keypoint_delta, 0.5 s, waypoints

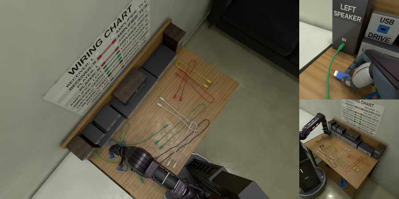R -238 1213 -58, -29 87 -41, -81 0 59, 0, tips 13 31 104, 13 50 105, 5 37 54, -8 35 49, -18 35 44. Base. Camera 1240, 0 97 24, 100 0 0

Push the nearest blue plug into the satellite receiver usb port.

R501485499500500501500500501t501504499i500497499m500501502r500500501l501499501
